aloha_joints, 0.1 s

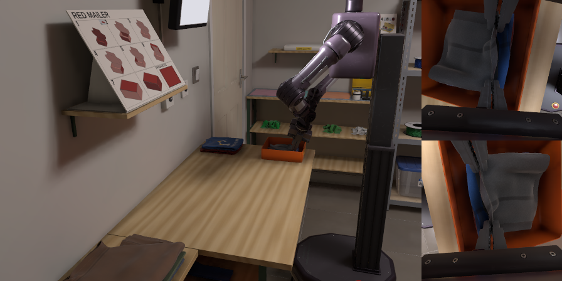R joints -3 53 -57 111 -14 -45 -6, 291 -147 836, 29 19 -94, 96 -4 29, 4. L joints 44 20 -109 98 -29 -56 50, 283 -41 836, 29 -19 -94, -96 -6 -28, 2. Torso joints 905. Base. Camera 88 1857 1512, 30 -90 -32, -95 -31 -2
[0.773, 0.345, -1.896, 1.702, -0.513, -0.982, 0.877, 0.02, -0.061, 0.919, -0.996, 1.942, -0.242, -0.781, -0.104, 0.04, 0.905, 0.000, 0.000, 0.000]

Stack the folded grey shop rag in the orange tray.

[0.755, 0.353, -1.850, 1.700, -0.576, -0.955, 0.893, 0.20, -0.055, 0.913, -0.962, 1.942, -0.347, -0.791, -0.037, 0.22, 0.905, 0.000, 0.000, 0.000]
